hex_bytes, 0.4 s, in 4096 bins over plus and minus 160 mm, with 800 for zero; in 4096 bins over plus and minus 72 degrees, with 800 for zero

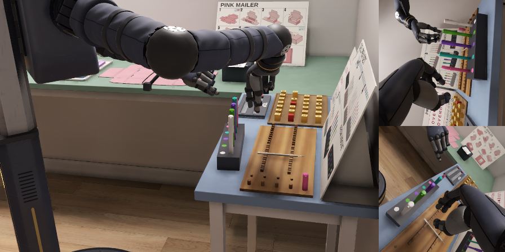R 152 443 1151, -2 100 1, -10 -1 99, 20, tips 15 30 125, 24 64 125, 6 64 125, -10 40 66, -21 39 59. L 52 486 1391, 76 64 4, -36 37 86, 9, tips 15 -30 124, 16 -64 125, 6 -44 74, -10 -41 66, -22 -39 59. Base. Camera 615, -2 39 92, 100 5 0

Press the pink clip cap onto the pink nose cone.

5D84159A07F67EDB74CA6800800800800800800800800800800800800800800800800800800800800800E76800800800800800800800800800800800800800800800800800800
